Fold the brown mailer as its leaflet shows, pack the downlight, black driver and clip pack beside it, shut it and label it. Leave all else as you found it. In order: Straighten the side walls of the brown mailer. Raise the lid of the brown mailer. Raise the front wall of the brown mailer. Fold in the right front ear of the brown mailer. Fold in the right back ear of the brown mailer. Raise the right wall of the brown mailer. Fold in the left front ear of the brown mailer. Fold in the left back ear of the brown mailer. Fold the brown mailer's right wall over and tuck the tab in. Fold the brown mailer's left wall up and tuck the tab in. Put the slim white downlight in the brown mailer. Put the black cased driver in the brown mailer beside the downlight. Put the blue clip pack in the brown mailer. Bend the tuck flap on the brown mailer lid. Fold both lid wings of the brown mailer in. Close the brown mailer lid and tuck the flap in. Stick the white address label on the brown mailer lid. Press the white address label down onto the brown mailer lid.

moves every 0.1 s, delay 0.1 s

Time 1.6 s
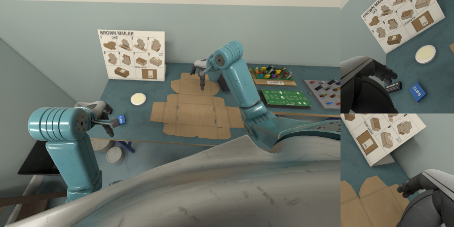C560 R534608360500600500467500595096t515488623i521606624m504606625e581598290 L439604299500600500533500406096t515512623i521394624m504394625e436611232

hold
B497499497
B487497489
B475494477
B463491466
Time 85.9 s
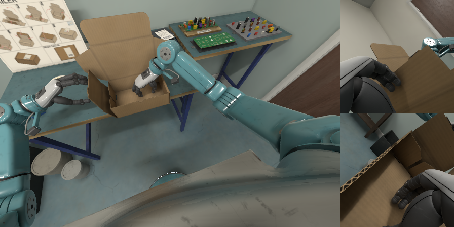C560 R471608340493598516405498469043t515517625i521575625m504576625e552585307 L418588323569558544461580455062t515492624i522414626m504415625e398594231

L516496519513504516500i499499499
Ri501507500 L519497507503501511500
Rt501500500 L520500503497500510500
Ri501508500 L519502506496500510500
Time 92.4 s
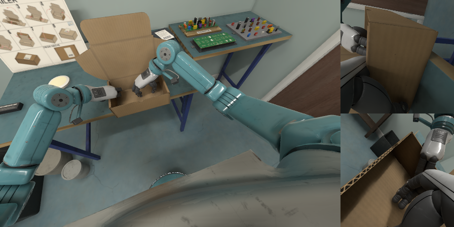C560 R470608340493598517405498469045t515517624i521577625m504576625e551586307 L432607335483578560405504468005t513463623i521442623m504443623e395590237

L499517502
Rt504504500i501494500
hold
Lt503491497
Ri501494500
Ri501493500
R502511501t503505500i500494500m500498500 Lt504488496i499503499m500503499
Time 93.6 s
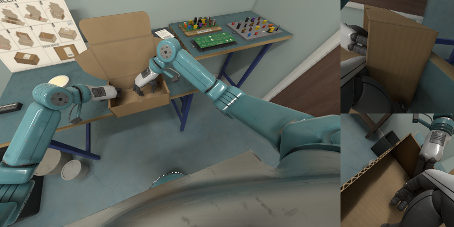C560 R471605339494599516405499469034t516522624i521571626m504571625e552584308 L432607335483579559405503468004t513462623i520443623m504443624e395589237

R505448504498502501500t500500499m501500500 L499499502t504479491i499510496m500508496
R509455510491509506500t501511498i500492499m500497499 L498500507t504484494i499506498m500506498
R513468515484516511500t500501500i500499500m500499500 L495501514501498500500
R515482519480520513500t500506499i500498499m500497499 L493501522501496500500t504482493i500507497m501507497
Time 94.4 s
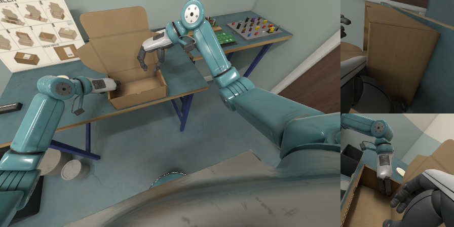C560 R479579348472595488404473509024t515528624i521567625m504567625e556580311 L428607346480578559407504463004t514461623i521443623m505442625e398587245

R515500512480521513500
R515500509480521513500
R516501507480522513500
R516503505480522514500
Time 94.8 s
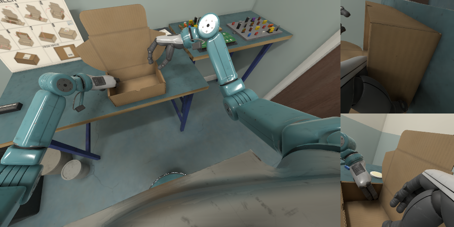C560 R485578353448581474420463547026t515527624i521567626m504568626e562587305 L427607349479578559408504462004t513461623i521443624m504442625e399586247

R516503504480521514500e505524473
R516503503480521513500
R515503503481521513500 Lt505478491i499511496
R513503502483518511500 Lt504481492i499509496m500510496
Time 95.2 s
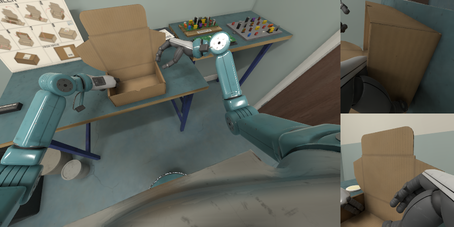C560 R491578354425561474447469579026t515527624i521567626m504568626e565597294 L427607349479578559408504462004t513461623i521443624m504442625e399587247

R510502501487514509500 Lt504482493i500508497m500509497
R505501500493508505500 L500501500t505479491i500510496m500510496
Lt505476489i500512495m501511495
Lt505475489
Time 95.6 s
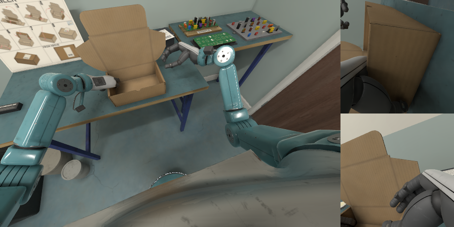C560 R495578355413545481469479593026t515527624i521567626m504568626e565603286 L427607349479578559408504462004t513462623i521443624m504442625e399587247

hold
Lt504478490i499511495
Lt504483493i499507497m500508496
L500500499
hold
Lt504480492i500509497m500509496
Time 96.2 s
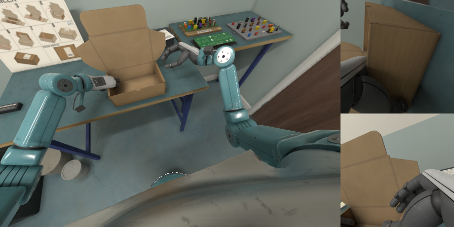C560 R495578355413546481469479593026t515527624i521567626m504568626e565603286 L427607348479578559408504462004t514462623i521443624m504442625e399587246

L500500500t504477490i499511495m500510495
Lt505475489i499513495m501511495
hold
B502503500
Lt504478490i500510495m500510495 B509513500
Lt503483493i500507497m500508496 B518527501
B525538501
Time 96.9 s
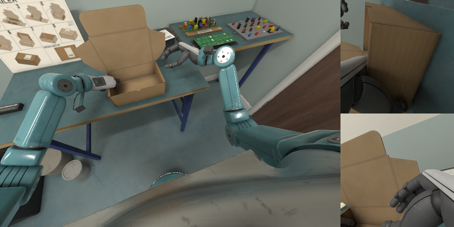C560 R494578355413545481469479593026t515527624i521567626m504568626e563603286 L427607348479578559408504461004t514462623i520443624m505442625e397587247

B528543501
B527541501
B523534501
B515522500
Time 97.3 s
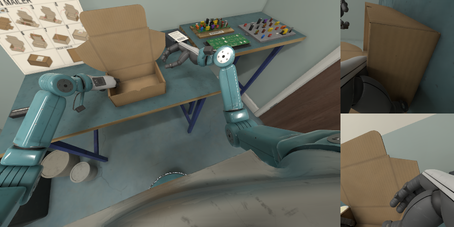C560 R495578355413546481469479593026t515527624i521567626m504568626e565603286 L427607348479578559408504461004t514462623i520443624m505442625e400587246

R502500500
hold
hold
hold
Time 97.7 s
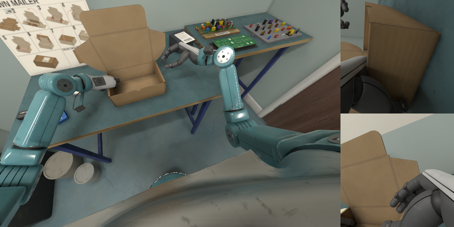C560 R495578355413546481469479593026t515527624i521567626m504568626e565603286 L427607348479578559408504461004t514462623i520443624m505442625e399587247

hold
hold
hold
L500500500500500500500t503484494
L500499500t501492498i500503499m500504499
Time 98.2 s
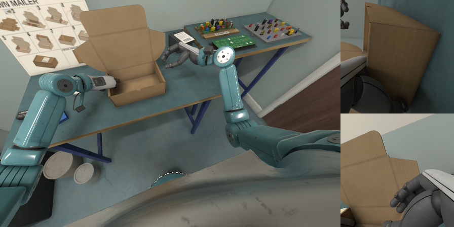C560 R495578355413546481469479593026t515527624i521567626m504568626e565603286 L427607348479578559408504461004t514462623i520443624m505442625e399587246

L500498500t500501500i500499500m500499500
L500497500
L500494500t500501500i500498500m500498500
L501479498t500501500i500498500m500498500
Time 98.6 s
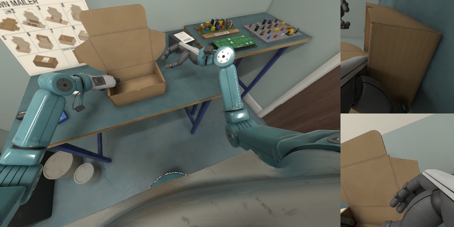C560 R495578355413546481469479593026t515527624i521567626m504568626e565603286 L427607348479578559408504461007t513464624i521442624m505441625e399586247

L501462495t500503500i500497500m500497500
L498453491499496498500t501512500i500490501m500490500
L492454487498490495500t501517500i500483501m500486500
L477471477496483491500t501519500i500479501m499485500
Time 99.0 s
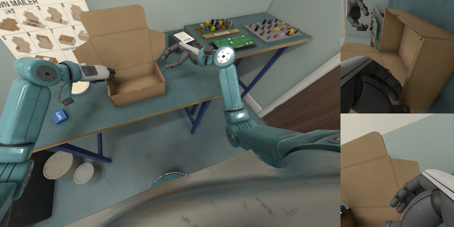C560 R495578355413546481469479593026t515527624i521567626m504568626e565603286 L427593346478579558409505460015t514468624i521438624m505437625e396582248

L461491468495477487500t501519501i500479501m499484500
L448505472493474485500t501519500i500480500m499482500
L443510484492473485500t501519500i500481500m500480500
L443514504490473484500t500517500i500486500m500480500
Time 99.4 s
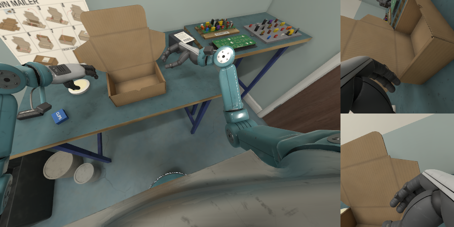C560 R495578355413546481469479593026t515527624i521567626m504568626e565603286 L409587334477587543431516430068t515494624i521409626m504413626e390582239

L446516521489472483500t500515499m500484500
L454516534487471483500i500495499
L464517539486472484500t500505499
L476519536486473485500
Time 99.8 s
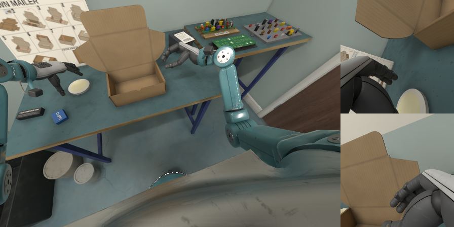C560 R495578355413546481469479593026t515527624i521567626m504568626e565603286 L388594343488598518469514406096t515511623i521396625m504394626e390579244

L485521528488475487500
L493514516493484493500i500499500
L498505507
hold
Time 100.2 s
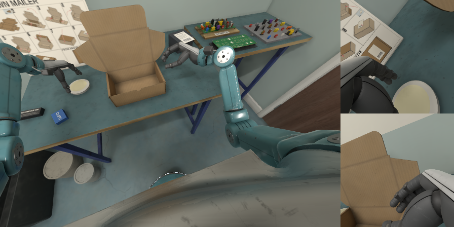C560 R495579355413546481469479593026t515527624i521567626m504568626e565603286 L383601351501600502499502400096t515513623i521395624m504394626e397571259

L501500501500501501500
hold
hold
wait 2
L500499500
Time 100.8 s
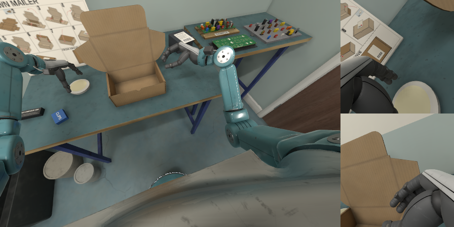C560 R495578355413546481469479593026t515527624i521567626m504568626e565603286 L383601352500600502498502400096t515512623i521396625m504394626e397570259

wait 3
Lt500501500i500497499
Lt500506498i500490496m500495498
Lt500515492i500482490m500488493
Lt501520487i500480486m500480486
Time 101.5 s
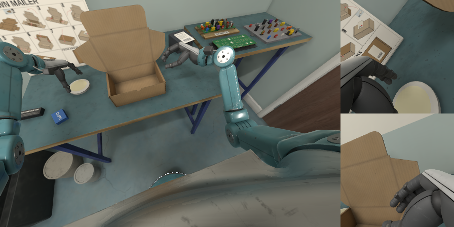C560 R495578355413546481469479593026t515527624i521567626m504568626e565603286 L383601352500600502498502400096t515514623i521393624m504393625e397570259

Lt500517487i500483486m500481485
Lt498510491
Lt500505495m500494495
Lt500503497
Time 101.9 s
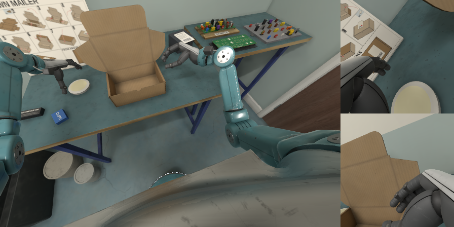C560 R495578355413546481469479593026t515527624i521567626m504568626e565603286 L383601352500600502498502400096t516533610i521373611m504374612e397570259

Lm500499499
L500505500t500495504i500506505m500505504
L500513500t500495504
L500519500t500496504i500506505m500505504
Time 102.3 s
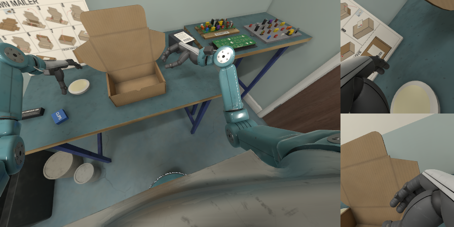C560 R495578355413546481469479593026t515527624i521567626m504568626e565603286 L383602352500600502498502400096t515534609i521373610m504372610e397570259

L500519500t500497503i500506505m500505504
L500515500i500506504m500504504
L499509500t500497502i500506504m500504504
L500504500t500497502i500506504m500505504
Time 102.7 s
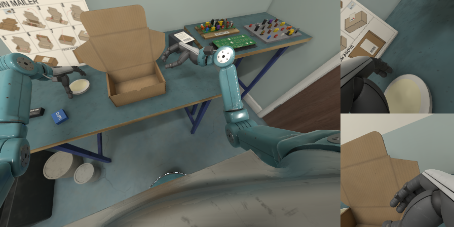C560 R495578355413546481469479593026t515527624i521567626m504568626e565603286 L383609352500600502498502400096t515530613i521380615m504378615e398573258

Lt500497502m500506504
Lt500497502i500505503m500506504
Lt500497502i500505503m500505503
Lt500496502i501505503m500505503
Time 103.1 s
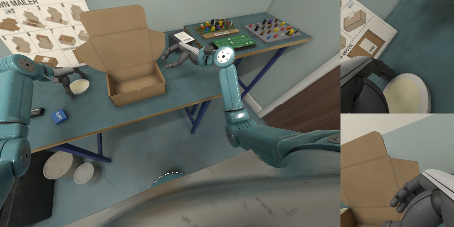C560 R495578355413546481469479593026t515527624i521567626m504568626e565603286 L383610352500600502498502400096t515526615i521386619m504385620e399573258

Lt500495503i501504503m500505503
Lt500495503i500505503m500505503
Lt500496503i500506503m500505503
Lt500496502i500506503m500505502
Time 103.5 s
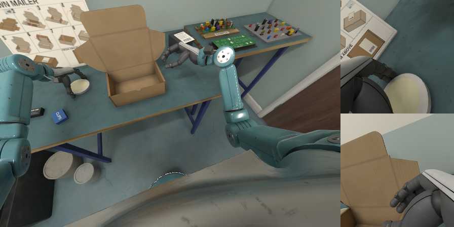C560 R495578355413546481469479593026t515527624i521567626m504568626e565603286 L383610352500600502498502400096t515521619i521391623m504391624e399573258

Lt500495502i500505502m500506501
Lt500494503i500504501m500506500
Lt500495503i500499500
Lt500496502m500506500
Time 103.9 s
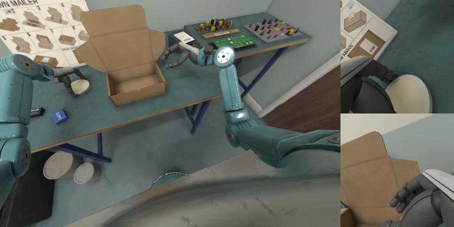C560 R495578355413546481469479593026t515527624i521567626m504568626e565603286 L383610352500600502498502400096t515515622i521398625m504396625e398573258

Lt500494502i500498500m500506501
Lt500494502m500506501
Lt500497501m500501500
Lt500494502i500504501m500503500
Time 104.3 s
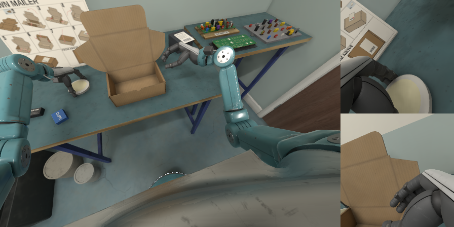C560 R495578355413546481469479593026t515527624i521567626m504568626e565603286 L383610352500600502498502400096t515511623i521397625m504399625e398573258

Lt500487503i500507502m500505500
Lt500482504i500510503m500508501
Lm500507501
hold
L500496500i499508502
L500485500
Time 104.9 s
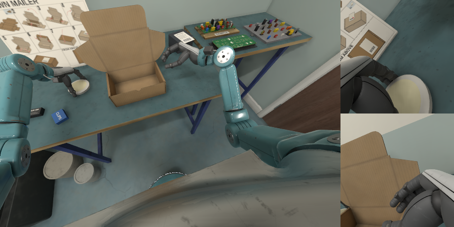C560 R495578355413546481469479593026t515527624i521567626m504568626e565603286 L383610352500600502498502400095t515510624i522399626m504400625e398573258

L505473492501500498500
L514468477503500496500
L525469465503501495500
L536471459503502495500
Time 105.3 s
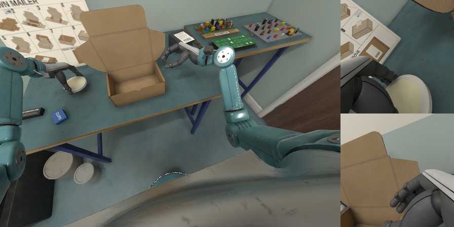C560 R495578355413546481469479593026t515527624i521567626m504568626e565603286 L386600347502600504498504400095t515510624i521399626m504400625e396575255

L546473461502502496500
L553475468501502497500
L559476480501503498500
L564480492500503498500
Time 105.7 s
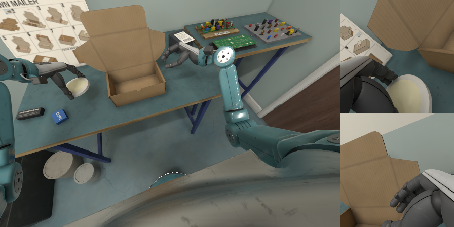C560 R495578355413546481469479593026t515527624i521567626m504568626e565603286 L404589332507599508496508400095t515510624i521399626m504400625e393582245

L566484504500504499500
L565489514499504500500
L564494522499504501500
L563497527499504502500
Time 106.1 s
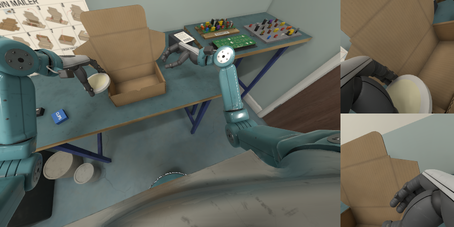C560 R495578355413546481469479593026t515527624i521567626m504568626e565603286 L431582332508599507491508401095t515510624i521399626m504400625e402582254

L562501531499505503500e525476534
L559506533498505503500e524472532
L552515532498505503500e531480526
L544528528498505504500
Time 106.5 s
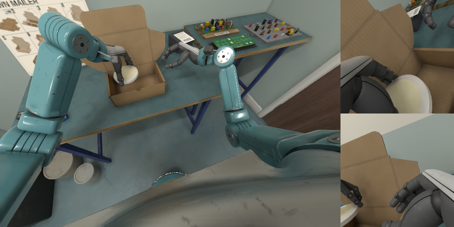C560 R495578355413546481469479593026t515527624i521567626m504568626e565603286 L457583345504600504485505401095t515510624i521399626m504400625e415574269

L530538519499504503500
L513544509
L502542502
L499533500
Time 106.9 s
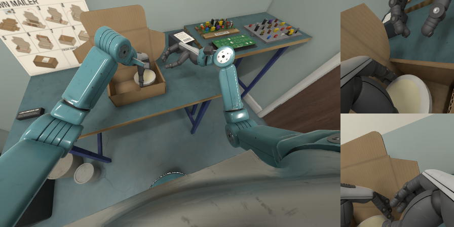C560 R495579355413546481469479593026t515527624i521567626m504568626e565603286 L470597353500600502479502402095t515510624i521399626m504400625e426574273

L499523500
L499515500
L500509500
L500504500
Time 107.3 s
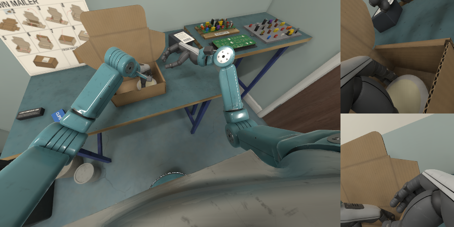C560 R495579355413546481469479593026t515527624i521567626m504568626e565603286 L470608353501600502479502402095t515510624i521399626m504400625e426579270

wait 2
Lt500492502i500504501m500504500
L500502500t501500500i500499500m500501500
L500501500t500501500m500499500
L500500499t500501499i500498499m500498500
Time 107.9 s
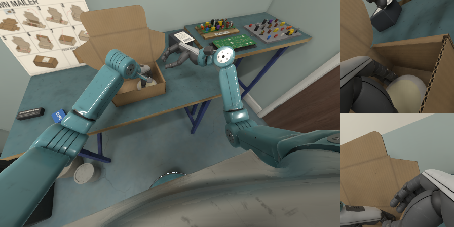C560 R495579355413546481469479593026t515527624i521567626m504568626e565603286 L470609353501600502479502402096t515512623i521399626m504400625e426580269

L500498500t500501500i500497499m500497500
L500494500t500501499i500496498m500497500
L500478499t500504498i500491496m500492499
L500461498t500503498i500492496m500493498
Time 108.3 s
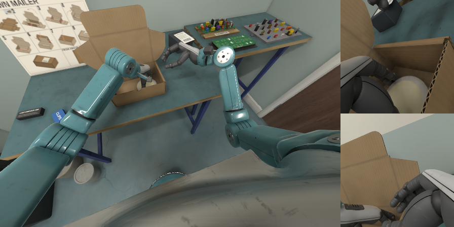C560 R495579355413546481469479593026t515527624i521567626m504568626e565603286 L470607353501600502479502402096t515514622i521398625m504396625e426579269

L497448495500499500500t500502499i500494497
L490447490501497500500
L473461480502494500500i500496498e474491497
L456479472502492500500e455496485
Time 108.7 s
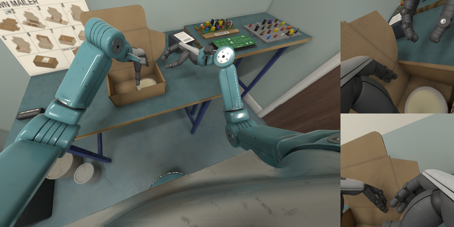C560 R495579355413545481469479593026t515527624i521567626m504568626e565603286 L468589351501600503481503402096t515516621i521395624m504390623e424573273

L445491470501492500500e450500476
L442496471501493500500e455504471
L442500474500494500500e460506467
L441503476500495500500
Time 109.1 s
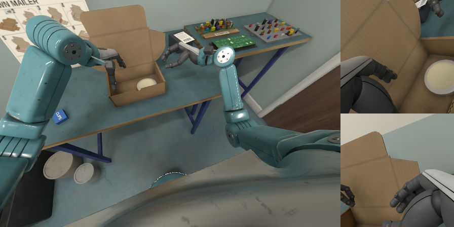C560 R495578355413545481469479593026t515527624i521567626m504568626e565603286 L444582338500600506493506400096t515516621i521395624m504390623e405573264

L439504479500495500500
L439506481500495500500
L439506482499495500500e475503464
L439507483499495500500t501500500e479502465
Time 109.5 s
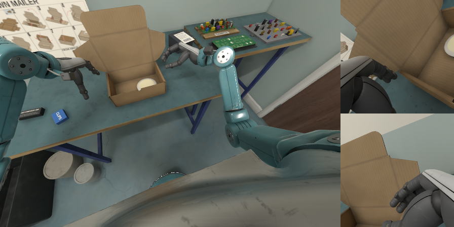C560 R495579355413546481469479593026t515527624i521567626m504568626e565603286 L419584329500600507501507400096t515516621i521395624m504390623e390575248

L438508484500495500500
L438508485500495500500
L438509486499495500500t501500500
L439509486499494500500t499500500
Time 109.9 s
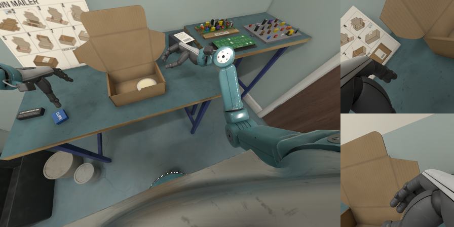C560 R495579355413546481469479593026t515527624i521567626m504568626e565603286 L393587322500600506508506401096t516516621i521395624m504390623e382574234

L439509486499494500500
L439509486499494500500
L439510486498493500500
L441512486498493501500t501500500
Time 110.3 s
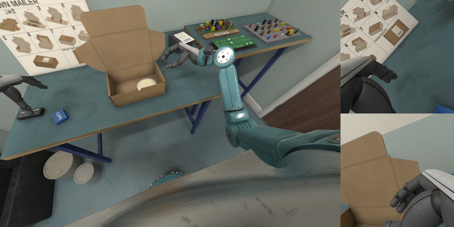C560 R495579355413546481469479593026t515527624i521567626m504568626e565603286 L366591316500600505516505401096t515516621i521395624m504390623e377571224

L450515488498492501500
L463518491498492501500
L480513495t501500500
Lt500499500
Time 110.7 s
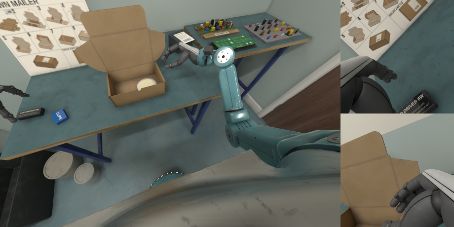C560 R495579355413546481469479593026t515527624i521567626m504568626e565603286 L347598312500600502527502404096t516516621i521395624m504390623e376569222

hold
Lt499500500
hold
hold
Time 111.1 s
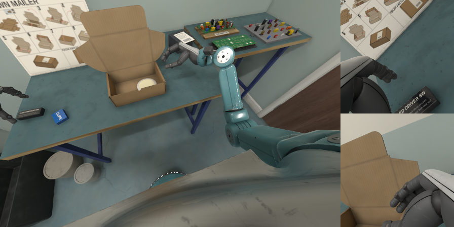C560 R495579355413546481469479593026t515527624i521567626m504568626e565603286 L347598312499600502527502404096t516515621i521395624m504390623e376569222

L500510500t500499501i500501500m500501501
L500520500t500492503i500508501m500507502
L500524500t500487503i500512501m500512502
L500520500m500512501
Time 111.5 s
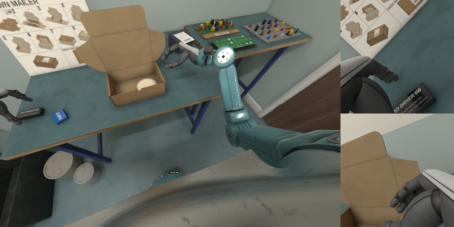C560 R495579355413546481469479593026t515527624i521567626m504568626e565603286 L347604312499600502527502404096t515512623i521402627m504394625e376571222

L500514500t500492501i501505498m500511500
L500508500t500491500i500506499m500512500
L500503500t500488500i500510500m500512500
Lt500488500i500512500m500512500
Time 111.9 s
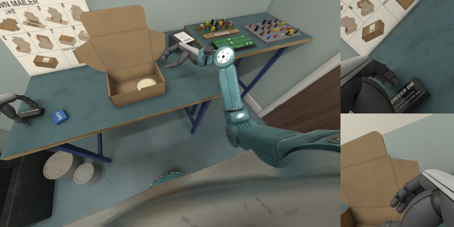C560 R495579355413546481469479593026t515527624i521567626m504568626e565603286 L347609312499600502527502404073t515499624i521411625m504409625e377573221

Lt500488500i500511500m500512500
Lt500489500i500511500m500512500
Lt500490500i500512500m500512500
Lt500490500i500506500m500510500
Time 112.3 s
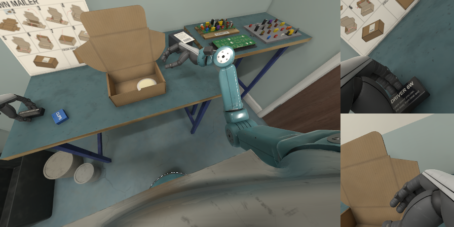C560 R495579355413546481469479593026t515527624i521567626m504568626e565603286 L347609312499600502527502404045t515484624i521425626m504424625e377573221

Lt500491500i500505500m500505500
Lt500501500m500501500
Lt500498499i500506499m500501499
Lt501493498i500508498m500503499
